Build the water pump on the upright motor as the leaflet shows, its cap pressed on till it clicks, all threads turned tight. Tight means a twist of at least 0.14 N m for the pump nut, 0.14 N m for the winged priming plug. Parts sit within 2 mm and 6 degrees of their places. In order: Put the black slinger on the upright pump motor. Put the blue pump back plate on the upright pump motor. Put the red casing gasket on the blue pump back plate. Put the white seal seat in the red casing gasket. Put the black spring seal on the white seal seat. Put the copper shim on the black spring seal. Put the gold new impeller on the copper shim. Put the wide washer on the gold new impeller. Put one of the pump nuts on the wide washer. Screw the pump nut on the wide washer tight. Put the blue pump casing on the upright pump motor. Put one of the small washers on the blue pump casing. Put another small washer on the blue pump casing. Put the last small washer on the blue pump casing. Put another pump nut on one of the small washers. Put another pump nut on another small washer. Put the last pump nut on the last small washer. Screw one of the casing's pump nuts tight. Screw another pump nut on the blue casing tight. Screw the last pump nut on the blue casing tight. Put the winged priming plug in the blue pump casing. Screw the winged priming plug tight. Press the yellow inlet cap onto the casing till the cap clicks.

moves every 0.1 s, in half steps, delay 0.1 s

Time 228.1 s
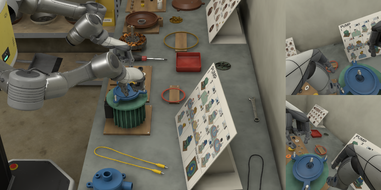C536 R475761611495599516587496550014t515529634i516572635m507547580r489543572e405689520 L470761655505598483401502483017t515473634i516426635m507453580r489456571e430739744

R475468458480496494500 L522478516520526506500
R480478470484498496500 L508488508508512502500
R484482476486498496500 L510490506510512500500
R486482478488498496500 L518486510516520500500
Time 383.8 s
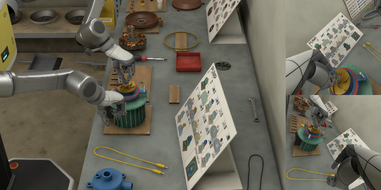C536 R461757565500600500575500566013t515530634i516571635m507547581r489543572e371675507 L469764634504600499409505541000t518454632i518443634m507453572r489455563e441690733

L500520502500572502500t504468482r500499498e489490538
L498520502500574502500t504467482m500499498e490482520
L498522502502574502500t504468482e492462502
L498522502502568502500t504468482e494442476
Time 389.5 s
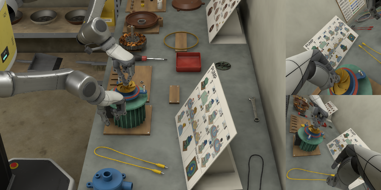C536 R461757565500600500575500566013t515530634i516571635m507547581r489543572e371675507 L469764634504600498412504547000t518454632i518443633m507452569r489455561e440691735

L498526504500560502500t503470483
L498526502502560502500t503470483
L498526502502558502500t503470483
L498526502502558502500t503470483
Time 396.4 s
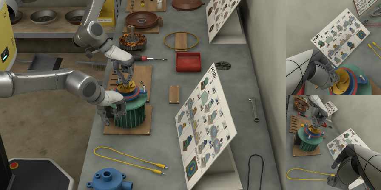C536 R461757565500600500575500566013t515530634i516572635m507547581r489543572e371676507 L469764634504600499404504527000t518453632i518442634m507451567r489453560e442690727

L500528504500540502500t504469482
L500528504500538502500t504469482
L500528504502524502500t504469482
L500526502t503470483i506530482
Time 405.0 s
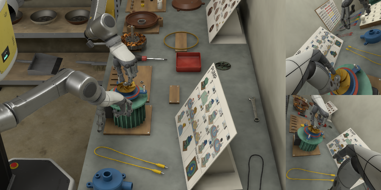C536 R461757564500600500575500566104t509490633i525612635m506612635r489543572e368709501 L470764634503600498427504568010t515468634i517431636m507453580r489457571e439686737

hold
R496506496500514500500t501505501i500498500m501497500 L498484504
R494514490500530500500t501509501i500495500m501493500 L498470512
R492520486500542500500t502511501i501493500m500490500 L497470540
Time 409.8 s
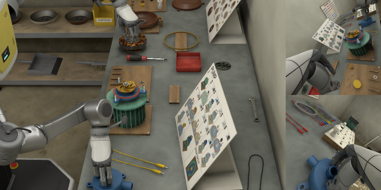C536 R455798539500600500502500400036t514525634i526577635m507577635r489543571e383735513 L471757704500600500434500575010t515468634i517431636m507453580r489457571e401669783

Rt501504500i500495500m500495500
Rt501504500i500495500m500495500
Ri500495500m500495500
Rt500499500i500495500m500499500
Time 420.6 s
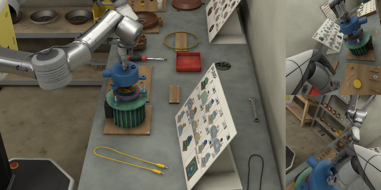C536 R469745634497600500484499599025t515530634i525570635m508571635r489547560e421689542 L471757704500600500434500575010t515468634i517431636m507453580r489457571e401669783

Rt504539483
Rt504539483
R496496500t504539483
R498510500t504539483
R498522500t504539483
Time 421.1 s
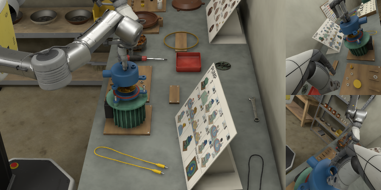C536 R469746634497600500484499599025t515530634i525570635m508571635r489547560e421690542 L471757704500600500434500575010t515468634i517431636m507453580r489457571e401669783

R498526498t504539483 L496498498
R496518498t504539483
R496504500t504539483
Rt504539483
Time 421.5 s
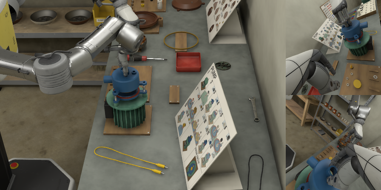C536 R469752633497600500484499599025t515530634i525570635m508571635r489547560e422693542 L471757704500600500434500575010t515468634i517431636m507453580r489457571e401669783

Rt504539483
Rt503539483
R496492498t503539483
R496496498500498498500t503539483
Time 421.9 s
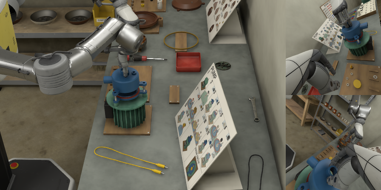C536 R469752634497600500484499599025t515530634i525570635m508571635r489547560e422693542 L471757704500600500434500575010t515468634i517431636m507453580r489457571e401669783

R496498498t503539483
R496500498t503539483
R496504498t503539483e504502506
R496510498t503539483e506510506
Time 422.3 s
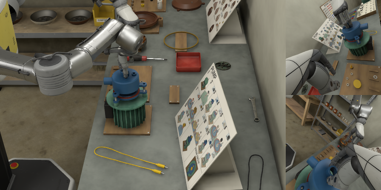C536 R469754633498600500483499599025t515530634i525570635m508571635r489547560e422694542 L471757704500600500434500575010t515468634i517431636m507453580r489457571e401669783

R496512500t503539483e506514506
R496510500t503539483e506508508
R496504498t503539483e504504506
R498494498500500500500t503539483e504502506
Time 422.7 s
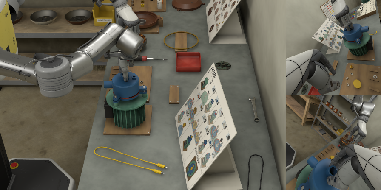C536 R469759634498600500483499599025t515530634i525570635m508571635r489547560e422696542 L471758704500600500434500575010t515468634i517431636m507453580r489457571e401669783

Rt503539483e504500506
Rt503539483
Rt503539483
Rt503539483
Rt503539483
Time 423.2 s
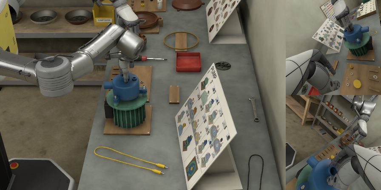C536 R469759633498600500483500599025t515530634i525570635m508571635r489547560e422695542 L471757704500600500434500575010t515468634i517431636m507453580r489457571e401669783

R496498498t501521494i499490497m499490497
Rt500499500i500499500m500499500
Ri500501500m500501500
hold
R496498498t500500499i499501499m500500499
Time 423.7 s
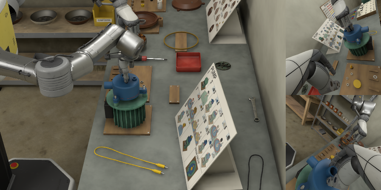C536 R469759634498600500483499599030t515527634i525572635m507573636r489547560e422696542 L471757704500600500434500575010t515468634i517431636m507453580r489457571e401669783

Ri500501500m500500499
Rt499496500i500505500m500504500
Rt499493500i500508500m500508499r500498505
Rt499493500m500509499r500497507
Rt499496500m500504500r500497507
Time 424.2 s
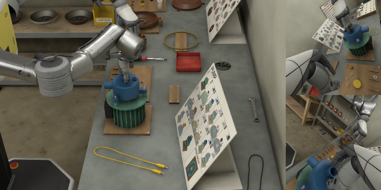C536 R469759633498600500483499599043t514521634i525579635m507581635r489544565e422696542 L471757704500600500434500575010t515468634i517431636m507453580r489457571e401669783

Rt500499500r500499506
Rt500501500
Rm499499500
R498498500r500500501
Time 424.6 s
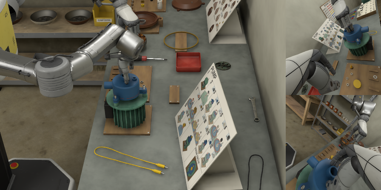C536 R469759634498600500483499599044t514521634i525580635m507581635r489543571e422696542 L471757704500600500434500575010t515468634i517431636m507453580r489457571e401669783

Rr500500501
R498496498
R498496498
R498496498
R498492500
R498486500
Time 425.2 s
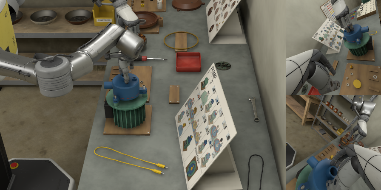C536 R469758634498600500483499599044t514521634i525580635m506581635r489543571e422695542 L471757704500600500434500575010t515468634i517431636m507453580r489457571e401669783

R498482498
R496482498
R496486498
hold
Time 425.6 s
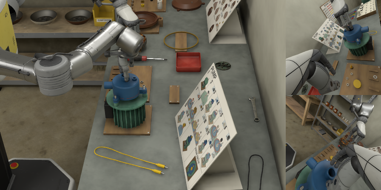C536 R469755634498600500483499599044t514521634i525580635m506581635r489543571e422694542 L471757704500600500434500575010t515468634i517431636m507453580r489457571e401669783

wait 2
R498498500
hold
Lt499504501i499494501
Lt497517503i499480503
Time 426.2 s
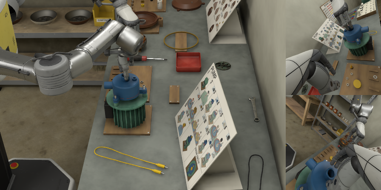C536 R469755634498600500483499599044t514521634i525580635m506581635r489543571e422694542 L471757704500600500434500575014t515470635i516427636m507453580r489457571e401669783

Lt495531501i499469501
Lt494534498i500467498
Lt496526496i501477496
Li501488497
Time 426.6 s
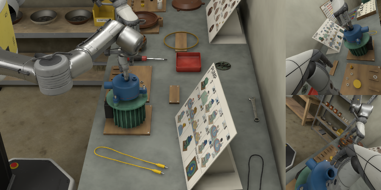C536 R469755634498600500483499599044t514521634i525580635m506581635r489543571e422694542 L471757704500600500434500575066t509505634i516392635m507453580r489457571e401669783

hold
hold
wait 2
Le506518504
Le502540516
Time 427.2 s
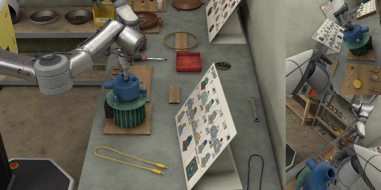C536 R469755634498600500483499599044t514521634i525580635m506581635r489543571e422694542 L471757704500600500434500575074t509510633i516388634m507453580r489457571e401670784

Le500552520
Le500554518
Le500558518
Le502558514
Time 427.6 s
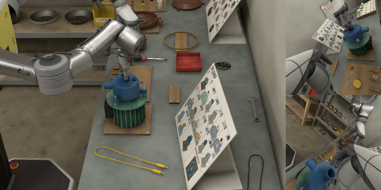C536 R469755634498600500483499599044t514521634i525580635m506581635r489543571e422694542 L471757704500600500434500575074t509510633i516388634m507453580r489457571e400681789

Le502558512
Le502560510
Le502560508
Le504562504
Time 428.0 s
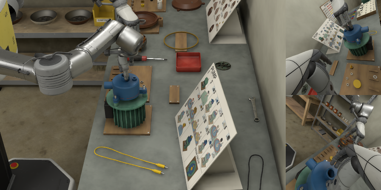C536 R469755634498600500483499599044t514521634i525580635m506581635r489543571e422694542 L471757704500600500434500575074t509510633i516388634m507453580r489457571e399693792

Le502568506
Le506574502
Le506578496
Le506584492
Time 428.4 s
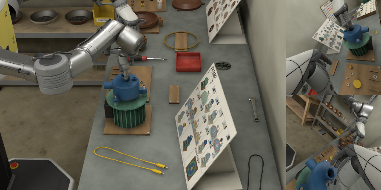C536 R469755634498600500483499599044t514521634i525580635m506581635r489543571e422694542 L471757704500600499434500575074t509510633i516388634m507453580r489457571e399707793

R498498498 Le506572490
hold
hold
hold
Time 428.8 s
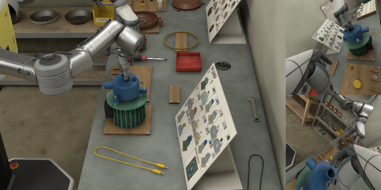C536 R469755634498600500483499599044t514521634i525580635m506581635r489543571e422694542 L471757704500600499434500575074t509510633i516388634m507453580r489457571e399716792

hold
hold
R498482496 L492510492500494500500t501496501i500506501
R496468488500502500500 L486524486500488500500t501493501i500509501
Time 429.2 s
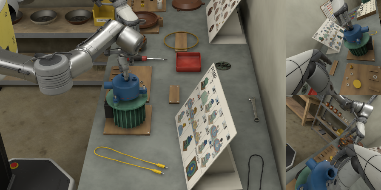C536 R469754633498600500483499599044t514521634i525580635m506581635r489543571e422693542 L470758704500600499432500574072t509509633i516390635m507453580r489457571e399717792

R493470468500512500500 L478538480500482500500t502490501i500511501
R491482446500524500500 L474546476500478500500t502490500i500510500
R491490416500534498500e445478435 L472550472502478500500t502490500i500511498
R490494396500542498500e429474425 L472552470502478500500t502490497i500511494
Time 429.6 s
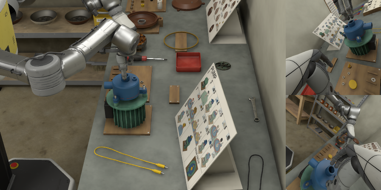C536 R468750620499600500503500600044t514521634i525580635m506581635r489543571e414689533 L465769699499600500421500562049t511495634i516407634m507453580r489457571e399726790

R488496386500544500500e419478423 L472552472502476498500t502490494i500510491
R486500388500544500500e417486429 L472552474500476498500t502490491i500509491
R488504388500546498500e415484437 L472552474500478500500t502491491i500509494
R488512390498546498500 L472552474500478500500t502490494i501510497
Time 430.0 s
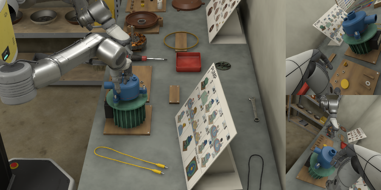C536 R466750599499600501532499595044t514521634i525580635m506581635r489543571e396684517 L460779694500600500413500549031t514483625i516418624m507453580r489457571e398739786

R488516390498546498500 L472552474502476500500t502491497i501510499
R488520392498546500500 L474552476502476500500i501505500
R488520392500546500500 L474552476500478500500t501496500i501505500
R488518400500542498500 L472552476500478500500t500497500i500503500
